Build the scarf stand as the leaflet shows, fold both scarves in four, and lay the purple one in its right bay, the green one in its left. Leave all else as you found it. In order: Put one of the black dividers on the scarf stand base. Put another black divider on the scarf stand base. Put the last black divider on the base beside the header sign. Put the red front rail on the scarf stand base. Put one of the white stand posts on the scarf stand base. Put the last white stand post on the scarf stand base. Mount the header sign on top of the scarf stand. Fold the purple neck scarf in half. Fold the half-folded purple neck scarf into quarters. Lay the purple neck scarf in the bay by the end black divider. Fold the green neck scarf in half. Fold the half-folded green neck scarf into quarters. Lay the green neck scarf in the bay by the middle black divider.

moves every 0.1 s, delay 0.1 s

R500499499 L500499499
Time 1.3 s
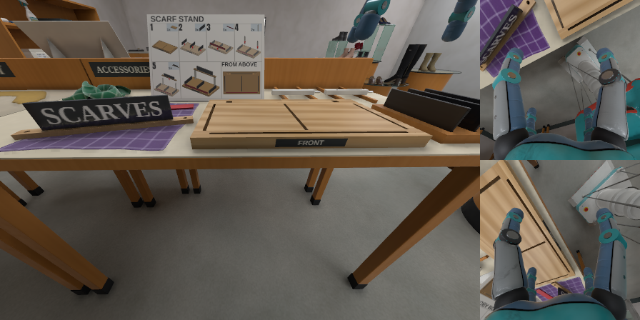C535 R544493309500600500406500467126t500427623i572500623m500572623r428500623e612419293 L466472312500600500594500534126t500573623i573500623m500427623r427500623e409431270 E480535

R500496499 L500496499
R500491499e504503505 L500490499e500496501
R501483499e507502508 L501482499e500490501
R501477499e506496507 L501477499e501484500
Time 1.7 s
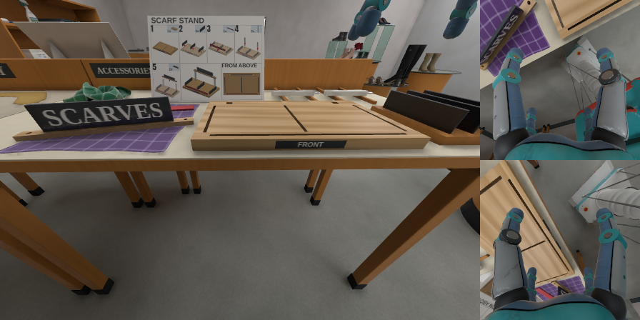C535 R544493309500600500406500467126t500427623i572500623m500572623r428500623e613422293 L466471312500600500594500534126t500573623i573500623m500427623r427500623e409432270 E480535

R500472499e505492505 L500473499e502481499
R500474499e503490504 L500473499e502481499
R500477499e502488503 L501477499e501482500
R500479500e502488503 L501480499e501482500
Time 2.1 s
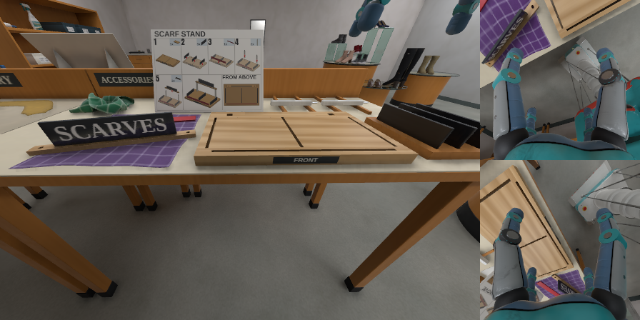C535 R544491309500600500406500467126t500427623i572500623m500572623r428500623e615428296 L466470312500600500594500534126t500573623i573500623m500427623r427500623e410433270 E480535

R500480500e501488503 L500480499e500483500
R500479499e501488503 L500478499e500482500
R500479499e501488504 L500479499e500482500
R501479499e501489504 L500479500e500482500
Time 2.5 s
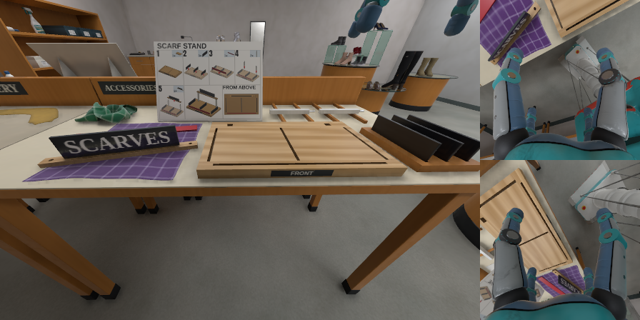C535 R544492309500600500406500467126t500427623i572500623m500572623r428500623e615432297 L466470312500600500594500534126t500573623i573500623m500427623r427500623e410435269 E480535

R500480499e501490505 L500479500e500482500
R500484499e501492506 L500484499e499484501
R500491499e501500506 L500491499e499492501
Re500505504
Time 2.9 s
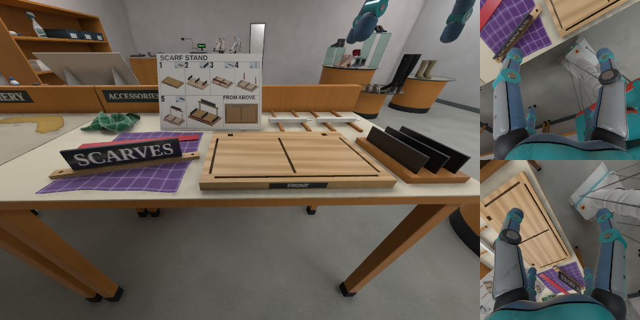C535 R544494309500600500406500467126t500427623i572500623m500572623r428500623e616437299 L466473312500600500594500534126t500573623i573500623m500427623r427500623e410437270 E480535

hold
hold
L501498499
hold
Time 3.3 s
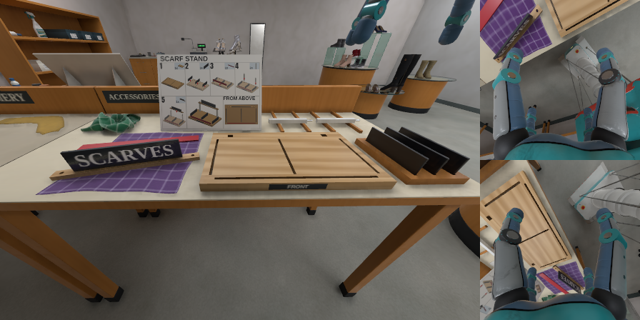C535 R544494309500600500406500467126t500427623i572500623m500572623r428500623e616439300 L466473312500600500594500534126t500573623i573500623m500427623r427500623e410436270 E480535

B500500498
B500500491
B500500481
B499500471
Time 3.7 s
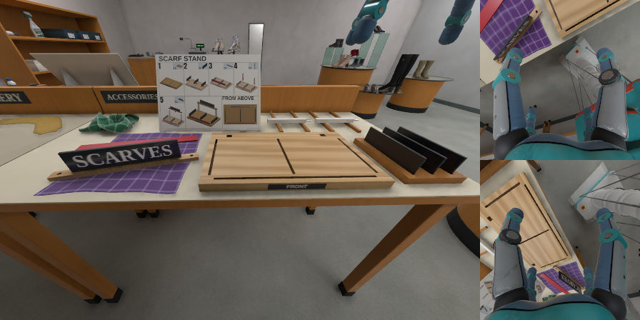C535 R544494309500600499406500467126t500427623i572500623m500572623r428500623e616439301 L466473312500600500594500534126t500573623i573500623m500427623r427500623e410436269 E480535

R502498498 B499499463
B499497455
L501499500 B499496448
L501499501 B499495440
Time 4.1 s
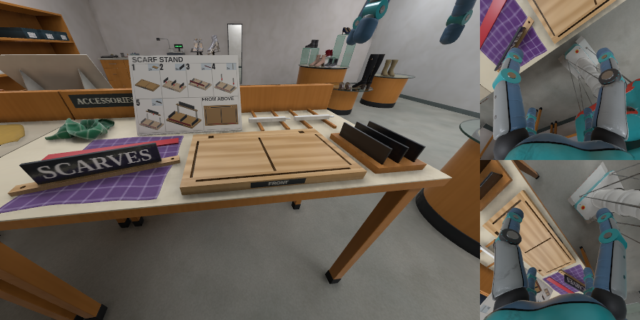C535 R544494309500600500406500467126t500427623i572500623m500572623r428500623e615439303 L466473312500600500594500534126t500573623i573500623m500427623r427500623e409437268 E480535

R501499499 B500493435
B499491431
B499489429
R500499500 B498486424
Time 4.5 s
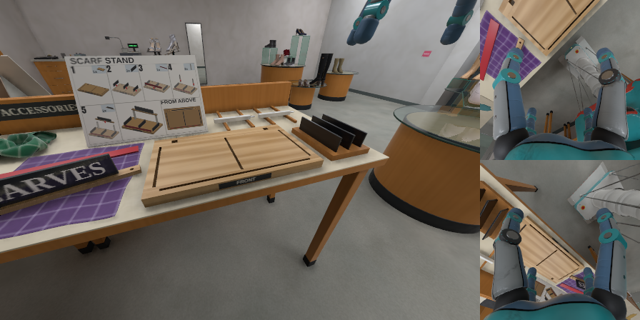C535 R544494309500600500406500467126t500427623i572500623m500572623r428500623e616439300 L466473312500600500594500534126t500573623i573500623m500427623r427500623e410436270 E480535

B498484423
B498481422
B499479420
R501498500 L501499500 B499476422
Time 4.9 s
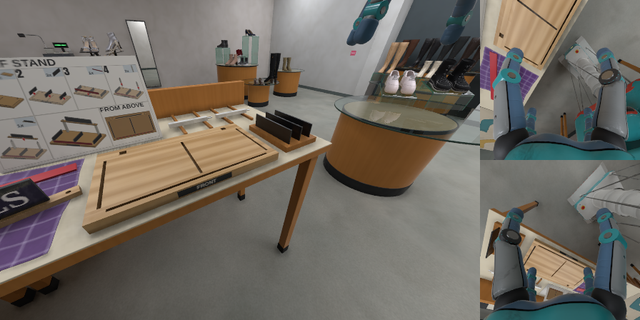C535 R544494309500600500406500467126t500427623i572500623m500572623r428500623e614439304 L466473312500600500594500534126t500573623i573500623m500427623r427500623e409436267 E480535

B500473425
B501470426
B503468427
B504466435
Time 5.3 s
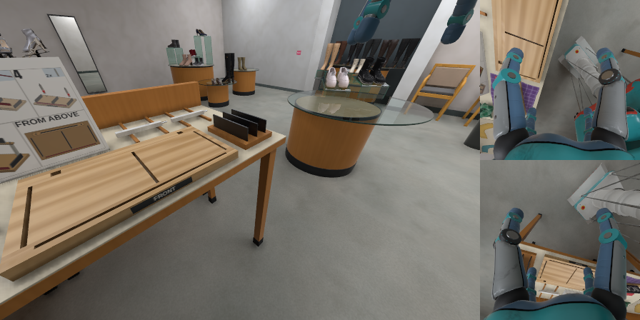C535 R544494309500600500406500467126t500427623i572500623m500572623r428500623e614439304 L466473312500600500594500534126t500573623i573500623m500427623r427500623e409437267 E480535

B504464448
B504461459
B504460462
B504458471
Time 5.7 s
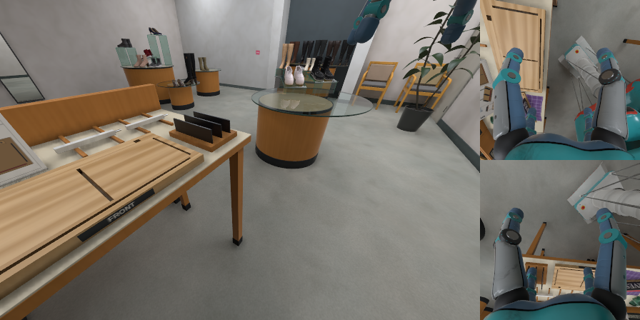C535 R544493309500600500406500467126t500427623i572500623m500572623r428500623e615439302 L466473312500600500594500534126t500573623i573500623m500427623r427500623e410437268 E480535

R500500501 B503457483
L498498499 B502456488
B501455490
B502455496
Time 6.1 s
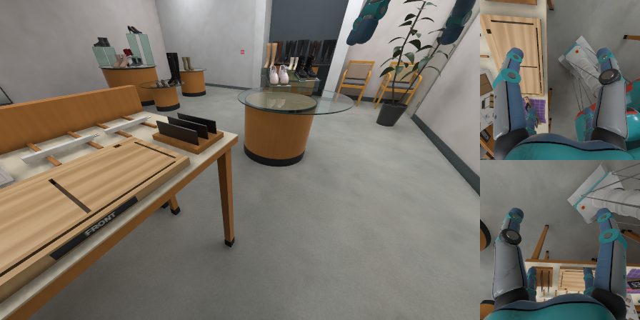C535 R544494310500600499406500467126t500427623i572500623m500572623r428500623e616439300 L466473312500600500594500534126t500573623i573500623m500427623r427500623e411436270 E480535

B504454503
L500500500 B508454522
R499499501 B513454544
R498499500 L498499500 B517455563
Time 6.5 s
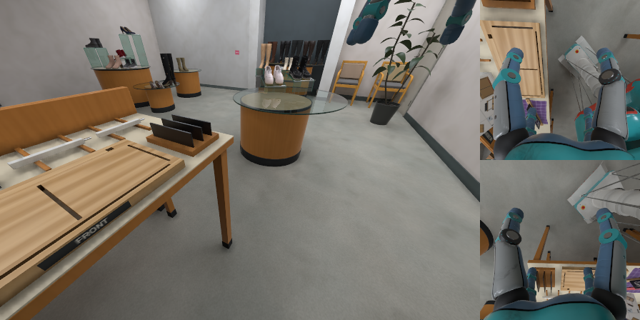C535 R544494310500600500406500467126t500427623i572500623m500572623r428500623e617439299 L466473312500600500594500534126t500573623i573500623m500427623r427500623e411436270 E480535

B520457577
L499499499 B523459587
R499499501 B525461595
L499499500 B528464601
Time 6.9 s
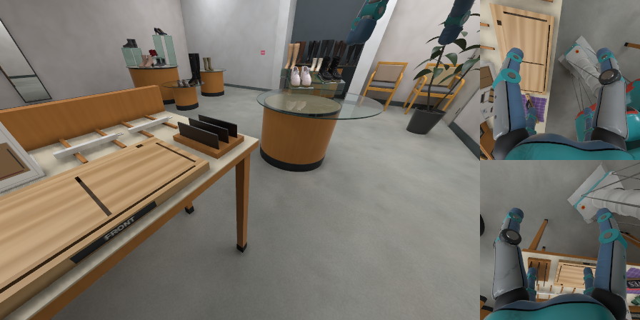C535 R544494310500600500406500467126t500427623i572500623m500572623r428500623e618439296 L466473312500600500594500534126t500573623i573500623m500427623r427500623e411436271 E480535

L499499499 B530467604
R499499500 B531470608
L499499500500499500500 B532473609
B532476606
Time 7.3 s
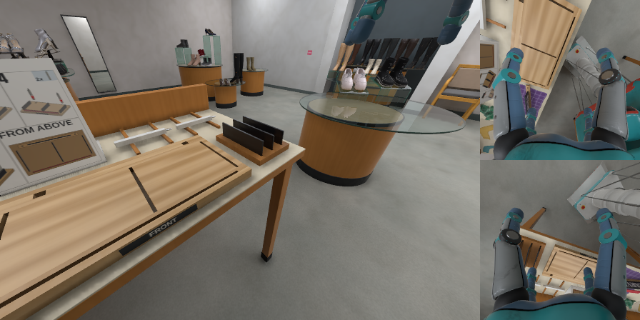C535 R544494310500600500406500467126t500427623i572500623m500572623r428500623e618439296 L466473312500600500594500534126t500573623i573500623m500427623r427500623e411436271 E480535

B532480603
B530482598
B528485591
B526487583
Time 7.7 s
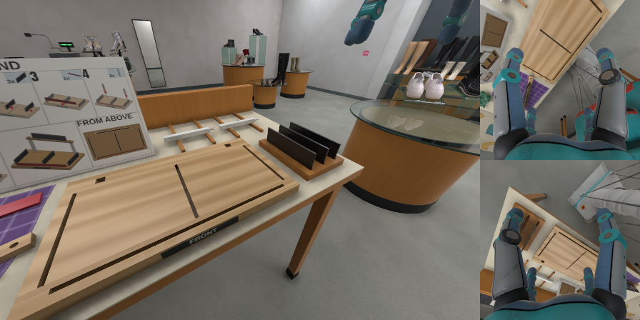C535 R544494310500600499406500467126t500427623i572500623m500572623r428500623e618439297 L466473312500600500594500535126t500573623i573500623m500427623r427500623e411436271 E480535

B523490574
B520491563
B515493547
R501498498 L501499499500501500500 B509494531
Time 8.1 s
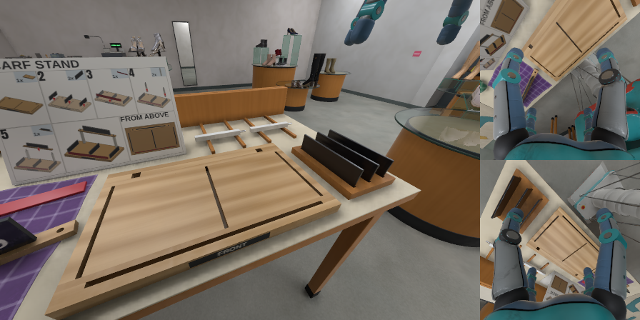C535 R544494310500600499406500467126t500427623i572500623m500572623r428500623e616439300 L466473312500600500594500535126t500573623i573500623m500427623r427500623e410436270 E480535

hold
R502498496
L502498498
hold
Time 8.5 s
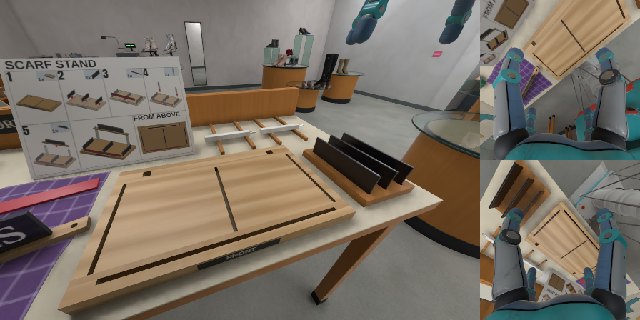C535 R544494309500600500406500467126t500427623i572500623m500572623r428500623e616439300 L466473312500600500594500534126t500573623i573500623m500427623r427500623e410436270 E480535

hold
hold
hold
hold
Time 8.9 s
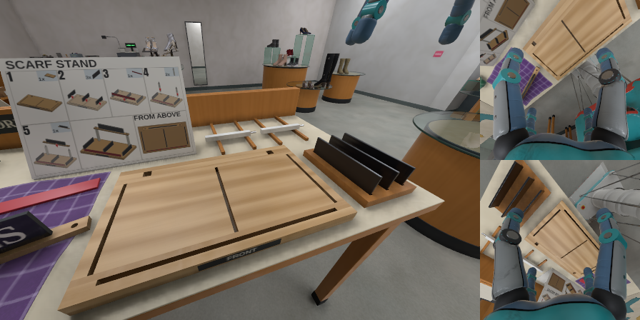C535 R544494309500600500406500467126t500427623i572500623m500572623r428500623e616439300 L466473312500600500594500534126t500573623i573500623m500427623r427500623e410436270 E480535

hold
hold
B500500500 E508507
E528523
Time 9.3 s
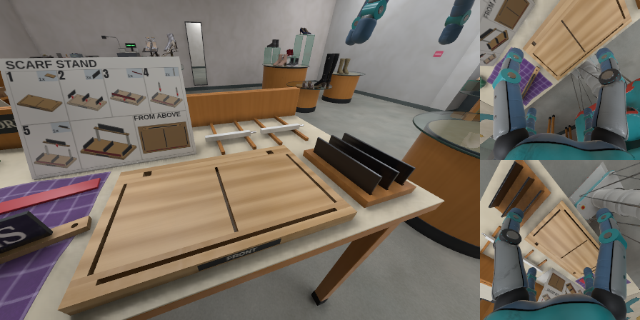C535 R544494309500600500405500467126t500427623i572500623m500572623r428500623e616439300 L466473312500600500594500534126t500573623i573500623m500427623r427500623e410436270 E480535

E550542
E559549
E546539
hold
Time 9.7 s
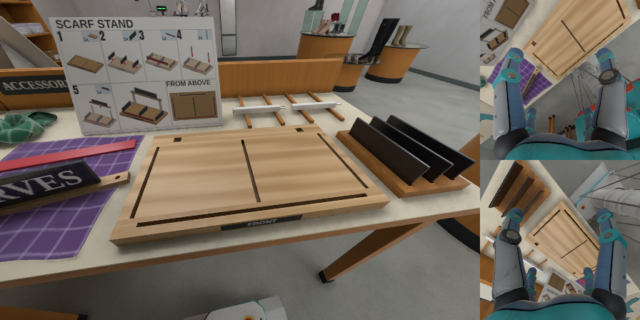C543 R556491302500600500401500483126t500427623i572500623m500572623r428500623e625436282 L479470318500600500598500518126t500573623i573500623m500427623r427500623e417434285 E490543

hold
hold
hold
hold
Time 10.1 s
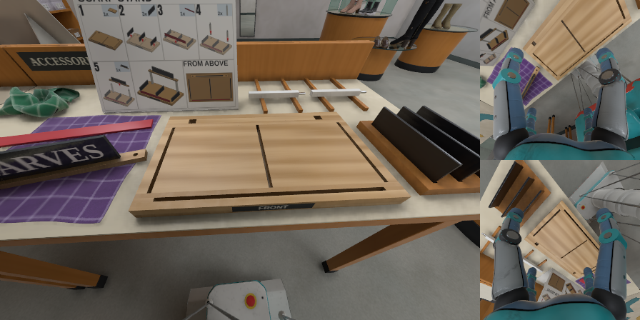C547 R562490298500600500400500492126t500427623i572500623m500572623r428500623e629435271 L487469320500600500600500509126t500573623i573500623m500427623r427500623e422433293 E495547

hold
R508512514500492500500t500502500i498500500m500498500r502500500 L478507496500494500500
R517527528500483500500t500511500i489500500m500489500r511500500 L457516492500488500500
R524535526500478499500t500512500i488500500m500488500r512500500 L447520492500486500500
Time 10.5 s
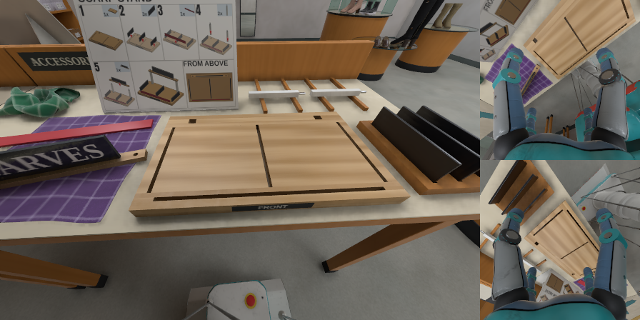C547 R564494302499600499401499484126t500429623i571500623m500571623r429500623e629436271 L481471319500600500599500515126t500573623i573500623m500427623r427500623e418434293 E495547

R529536519501476499500t500510499i489500499m500489499r511500499 L447520492500486500500
R531536517501475500500t500507499i490500499m500490499r510500499 L449519490500486500500
R530537521500475500500t500506500i489500500m500489500r511500500 L449519490500486500500
R528537525500475500500t500505500i488500500m500488500r512500500 L448520491499485500500
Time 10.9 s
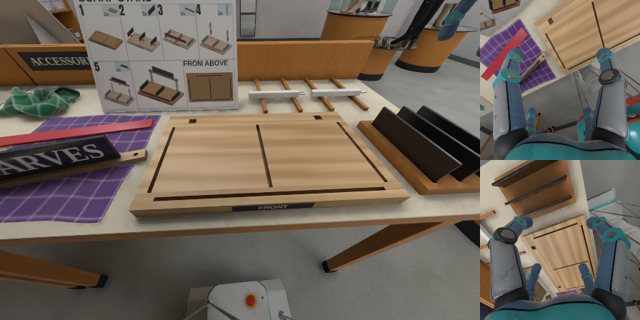C547 R576510312500600499413499450100t500442623i556500623m500556623r444500623e633443269 L458481315500600501593499536126t500573623i573500623m500427623r427500623e395439288 E495547

R525537524501477500500t500506500i488500500m500488500r512500500 L448521492499485501500
R520535517501483499500t500507500i488500500m500488500r512500500 L448520492500486501500
R513533510501489499500t500508500i488500500m500488500r512500500e498510507 L448519491500486500500
R505532504t500509500i488500500m500488500r512500500 L448519491500486500500e465507464
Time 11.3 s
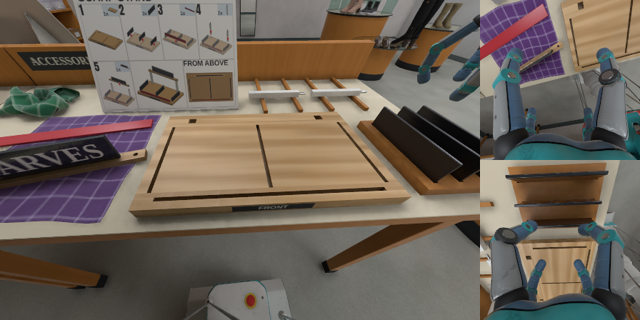C547 R585526321500600499431500427079t500450623i542500623m500542623r458500623e634450271 L435490312500600500583500555126t500573623i573500623m500427623r427500623e376444276 E495547

R501529501501498500500t500509500i488500500m500488500r512500500 L449519491500486500500e470504463
R500522499t500511500i488500500m500488500r512500500 L449519491500486500500e473504462
R500512499t500512500i490500500m500490500r510500500 L451519491500487500500e478504464
R500504500t500512500i495500500m500495500r505500500 L463514494500490501500
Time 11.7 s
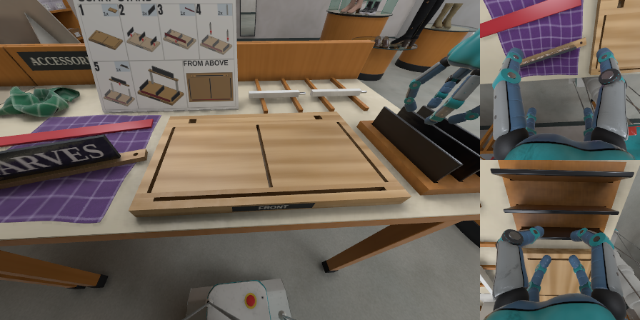C547 R586538322500600500434500425053t500462623i529500623m500529623r471500623e633454274 L413499308500600500570500571126t500573623i573500623m500427623r427500623e363447260 E495547

Rt500512500i496500500m500496500r504500500 L478508496500494501500
Rt500503499i493500498m500493498r507500498 L491502498
Rt500512495i478500490m500478490r522500490 L498499499500499500500
Rt500502499i497500499m500497499r503500499
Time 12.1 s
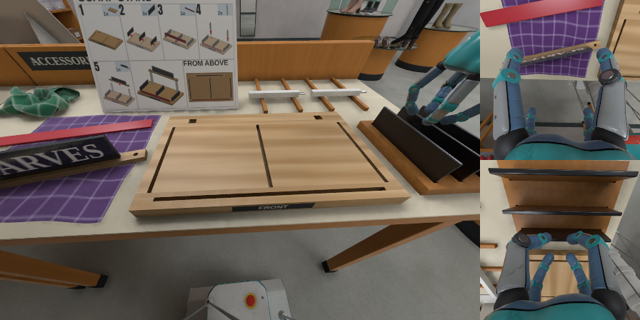C547 R586539322500600500434500425035t500473623i521500622m500521622r479500622e632455274 L405502307500600500564500577126t500573623i573500623m500427623r427500623e358447252 E495547

Rt500511497i489500495m500489495r511500495
R500499499t500497503i511500505m500511505r489500505
Rt500498503
hold
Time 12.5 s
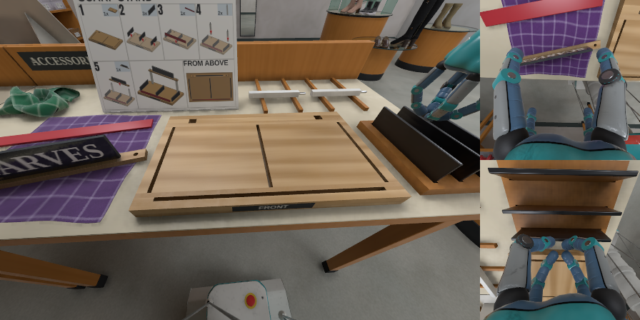C547 R586539322500600500434500425019t500481621i513500619m500513619r487500619e632455274 L405502307500600500564500577126t500573623i573500623m500427623r427500623e358447252 E495547

hold
hold
R500498499
R500497499t500500499 L500498499
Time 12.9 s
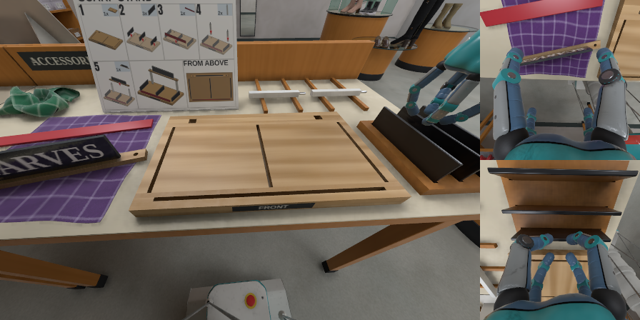C547 R586539322500600500434500425033t500477624i522500623m500522623r478500623e632455274 L405502307500600500564500577126t500573623i573500623m500427623r427500623e358447252 E495547

hold
hold
hold
R501511499500501500500
R501524499
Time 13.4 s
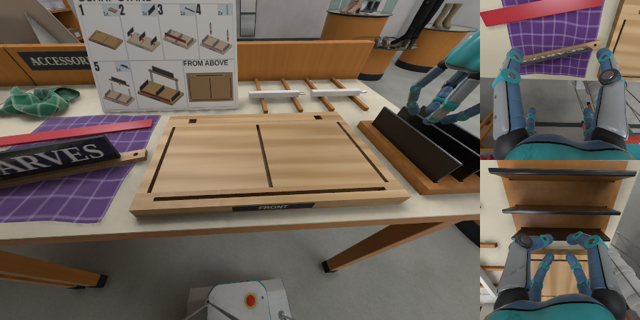C547 R586538322500600500434500425033t500477623i523500623m500523623r477500623e633455274 L405502307500600500564500577126t500573623i573500623m500427623r427500623e359447252 E495547

R501527499499501500500
R500523500
R500515499
R500508499
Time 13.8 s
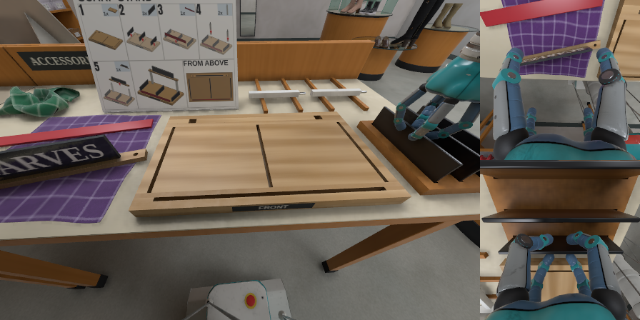C547 R586549322500600499432499426033t500477623i523500623m500523623r477500623e631460277 L405502307500600500564500577126t500573623i573500623m500427623r427500623e358447252 E495547

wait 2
R500499499
hold
Rt500503500i496500500m500496500r504500500
Rt500504500i495500500m500495500r505500500
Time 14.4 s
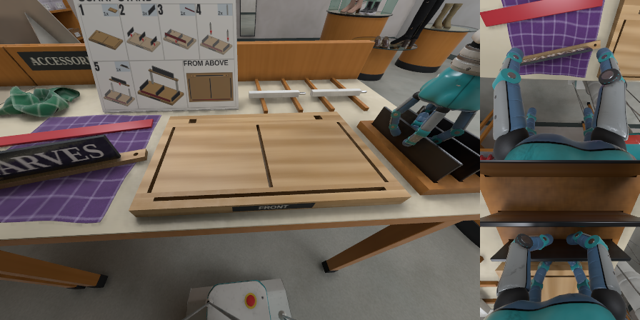C547 R586551322500600499432499426033t500477623i523500623m500523623r477500623e631461277 L405502307500600500564500577126t500573623i573500623m500427623r427500623e358447252 E495547

Ri495500500m500495500r505500500
Rt500504501i494500500m500494500r506500500
Rt500504501i494500500m500494500r506500500
Rt500505500i494500500m500494500r506500500
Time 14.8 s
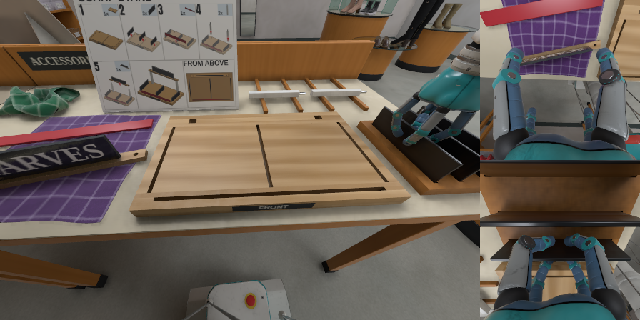C547 R586551322500600499432499426025t500480623i518500623m500518623r482500623e631461277 L405502307500600500564500577126t500573623i573500623m500427623r427500623e358447252 E495547

Rt500506500i494500500m500494500r506500500
Rt500506500i494500500m500494500r506500500
Rt500505499i498500499m500494499r506500499
Rt500502499i496500498m500496498r504500498
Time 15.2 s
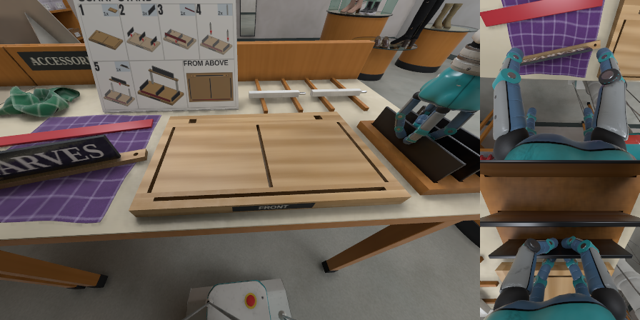C547 R586551322500600499432499426013t500486624i513500624m500512624r488500624e631461277 L405502307500600500564500577126t500573623i573500623m500427623r427500623e359447252 E495547

Rt500513492i478500487m500479487r521500487
Rt500524482i464500470m500466470r534500470
Rt500530475i459500457m500460458r540500458
Ri460500458
Rt500527477i461500459
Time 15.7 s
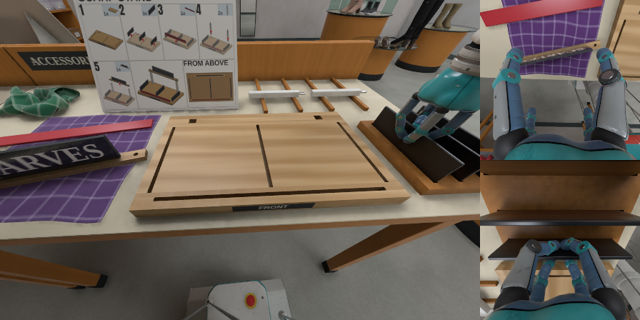C547 R586552322499600499432499426006t500490622i509500623m500509623r491500623e631462277 L405502307500600500564500577126t500573623i573500623m500427623r427500623e359447252 E495547

Rt500527478
hold
R502496500
R502487500
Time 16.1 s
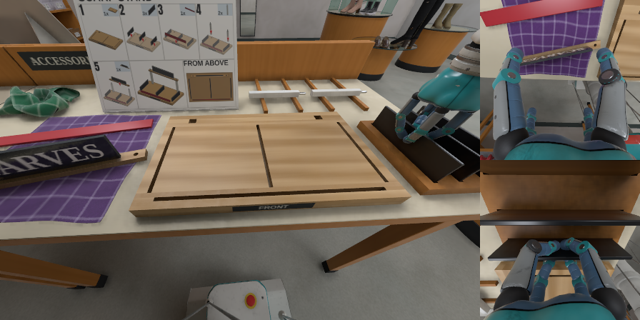C547 R586552321499600499433499426005t500491621i509500623m500509623r491500623e631462277 L405502307500600500564500577126t500573623i573500623m500427623r427500623e359447252 E495547

R502475500
R501464500
R496459499
R481468499
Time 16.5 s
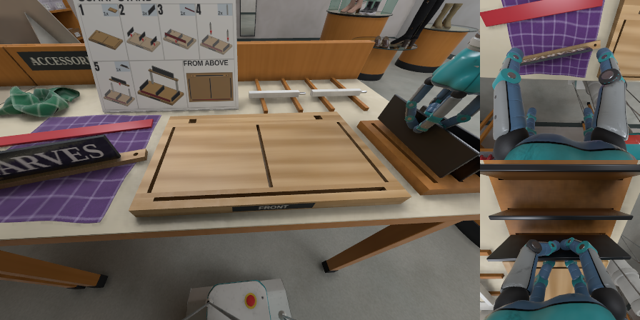C547 R586543322500600499432499426005t500491621i509500623m500509623r491500623e632457275 L405502307500600500564500577126t500573623i573500623m500427623r427500623e358447252 E495547

R467483498500500499500
R456495498500499499500
R451501498e477507530
R457508498e475509529
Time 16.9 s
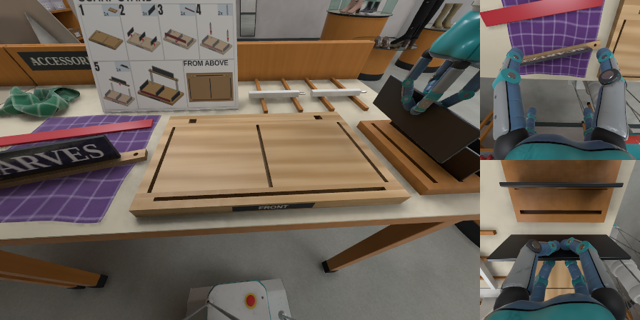C547 R577534321501600500433500426005t500491621i509500623m500509623r491500623e628456280 L405502307500600500564500577126t500573623i573500623m500427623r427500623e358447252 E495547

R466512498
R481511498t500526479i461501459
R494509499
hold
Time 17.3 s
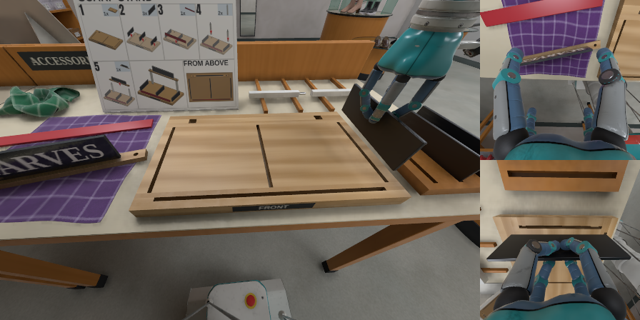C547 R559539320501600499433500426005t500491621i509500623m500509623r491500623e620460290 L405502307500600500564500577126t500573623i573500623m500427623r427500623e359447252 E495547

hold
hold
hold
hold
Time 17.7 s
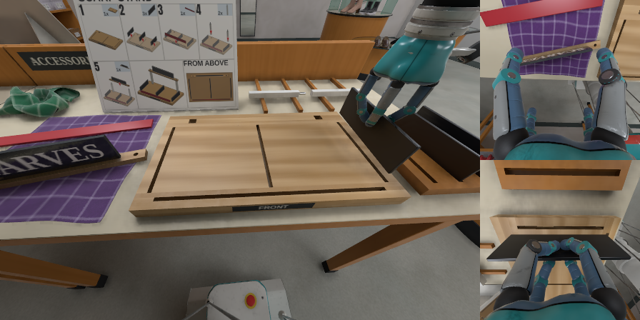C547 R559540320500600499433500426005t500491621i509500623m500509623r491500623e620461290 L405502307500600500564500577126t500573623i573500623m500427623r427500623e358447252 E495547

R503504499500499501500
R505509499499499501500
R506510500498499502500
R505509499498499502500
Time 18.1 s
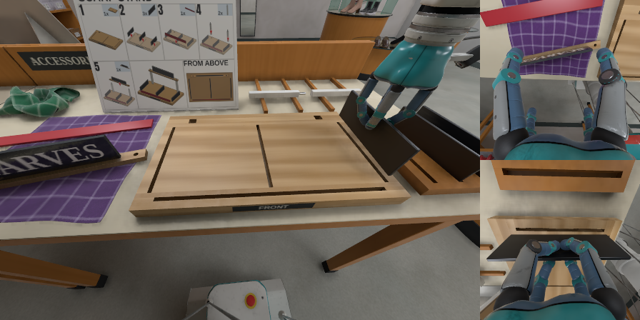C547 R560543320500600499434499425005t500491621i509500623m500509623r491500623e620462290 L405502307500600500564500577126t500573623i573500623m500427623r427500623e358447252 E495547

R503505499499500501500
hold
Rt500525480i461501459m500461457r539501458
hold
